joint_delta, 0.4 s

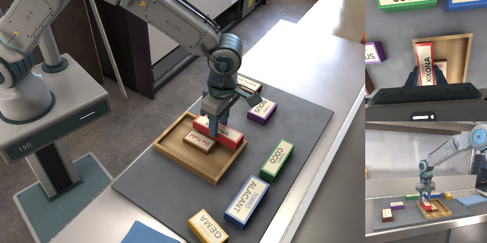R joints -35 39 2 84 -3 56 25, 529 347 67, 1 -1 -100, 23 -97 2, 38. Torso joints 543. Camera 911 -83 680, -54 44 -72, 64 77 -1

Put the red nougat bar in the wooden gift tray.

R500506500504500489500490
